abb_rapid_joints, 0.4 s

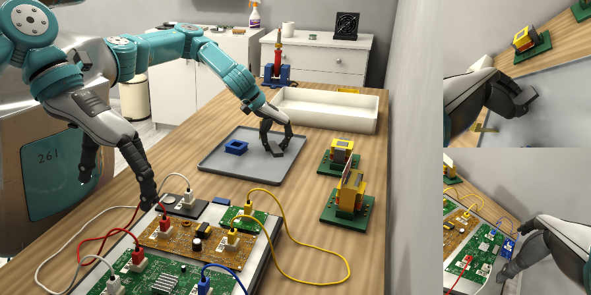R joints 122 49 -75 127 78 -97 76, 488 -172 235, 0 0 -100, 100 0 0, 96, tips 15 -12 123, 21 106 124, 4 106 125. L joints 92 94 -91 125 45 -70 83, 459 478 21, 0 0 -100, -77 -64 0, 25, tips 15 -27 124, 21 -67 126, 4 -67 125. Torso joints 165. Base. Camera 848 -512 516, -45 79 -43, 87 49 0
T_ROB_R: MoveAbsJ [121.6,48.6,-75.3,126.8,78.3,-97.1,75.7], vmax, fine, tool0;
T_ROB_R: g_MoveTo 96.0;
T_ROB_R: Set_thumb [15.0,-12.0,123.1];
T_ROB_R: Set_index [21.2,105.6,124.3];
T_ROB_R: Set_middle [4.0,106.3,125.3];
T_ROB_L: MoveAbsJ [92.3,93.6,-91.3,125.0,44.6,-69.6,83.2], vmax, fine, tool0;
T_ROB_L: g_MoveTo 25.3;
T_ROB_L: Set_thumb [15.3,-26.5,124.2];
T_ROB_L: Set_index [21.0,-66.8,125.9];
T_ROB_L: Set_middle [4.1,-66.9,125.4];
Set_torso [165.1];
Set_base [0.0,0.0,0.0];

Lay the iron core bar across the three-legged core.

T_ROB_L: MoveAbsJ [92.1,93.5,-91.5,125.0,44.3,-69.4,83.4], vmax, fine, tool0;
T_ROB_L: g_MoveTo 8.2;
T_ROB_L: Set_thumb [17.1,-43.1,119.7];
T_ROB_L: Set_index [20.2,-54.0,122.0];
T_ROB_L: Set_middle [4.1,-61.6,123.4];
Set_base [-0.1,0.2,0.0];
